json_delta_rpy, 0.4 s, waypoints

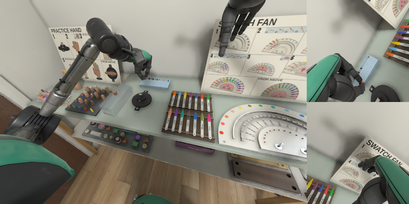R 602 4 257, 0 0 -100, 100 0 0, 96, tips 15 -12 123, 21 106 124, 4 106 125, -13 107 122, -28 104 102. L 526 258 148, 14 14 -98, -95 29 -10, 0, tips 15 -37 124, 16 -56 125, 7 -44 70, -10 -41 62, -21 -40 56. Camera 182 37 403, 61 35 -71, 40 -91 -10

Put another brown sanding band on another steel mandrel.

{"right": {"position": {"x": 0.0, "y": -0.2, "z": 0.0}, "rotation": {"roll": 0.0, "pitch": 0.0, "yaw": -0.1}}, "left": {"position": {"x": -64.9, "y": 138.6, "z": -0.2}, "rotation": {"roll": 0.2, "pitch": 0.7, "yaw": 13.3}, "thumb": {"thumb_x": -0.2, "thumb_y": -3.5, "thumb_z": -0.6}, "index": {"index_x": -0.1, "index_y": 2.7, "index_z": -0.8}, "middle": {"middle_x": -0.1, "middle_y": 0.2, "middle_z": 0.6}, "ring": {"ring_x": -0.1, "ring_y": -0.2, "ring_z": 0.0}, "little": {"little_x": 0.3, "little_y": 0.1, "little_z": -0.1}}}
